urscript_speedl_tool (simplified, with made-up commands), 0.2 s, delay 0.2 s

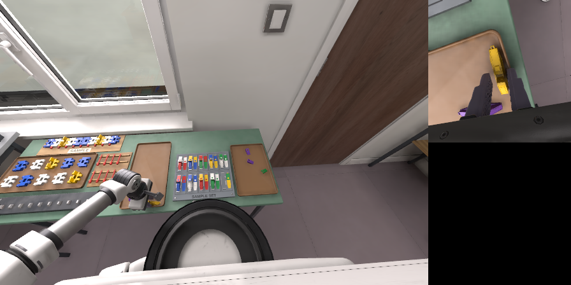R -282 690 203, -1 100 0, -2 0 -100, 23. Base. Camera 720, 0 79 61, 100 0 0

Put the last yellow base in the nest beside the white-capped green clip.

speedl(in_tool([0.000, -0.001, -0.014, 0.00, 0.00, 0.00]), a=5)
rq_move(255)
set_base([0.000, 0.000, 0.00])
